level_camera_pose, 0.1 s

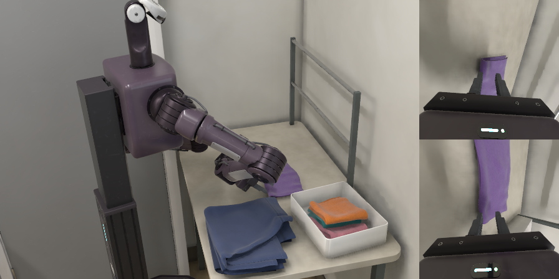R 146 1037 1532, 71 68 19, 66 -73 17, 28. L 115 1038 1730, 71 68 19, 66 -73 17, 28. Base. Camera 1081, -3 47 88, 100 7 0
R537759633571568519566427517028 L529759683571568519566427517028 B500500500

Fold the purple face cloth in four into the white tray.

R536756633571568518566427517028 L528756683571568519566427517028
